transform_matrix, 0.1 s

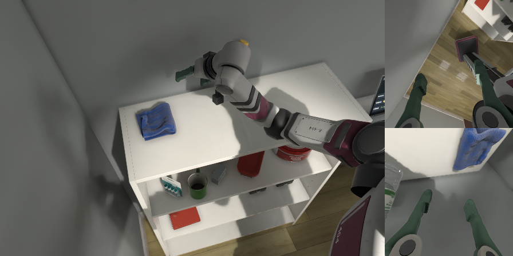R 574 -355 1203, 66 -20 -72, 68 55 47, 70. L 271 288 1315, 0 0 -100, 0 -100 0, 100. Camera 281 205 1802, 29 -53 -80, -90 -43 -4
right matrix: -0.308 0.684 0.662 0.574 0.808 0.555 -0.197 -0.355 -0.502 0.474 -0.723 1.203; gripper: 0.070
left matrix: 1.000 0.000 0.000 0.271 0.000 -1.000 0.000 0.288 0.000 0.000 -1.000 1.315; gripper: 0.100

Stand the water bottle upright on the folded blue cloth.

right matrix: -0.302 0.678 0.671 0.565 0.807 0.556 -0.198 -0.358 -0.507 0.482 -0.715 1.207; gripper: 0.088
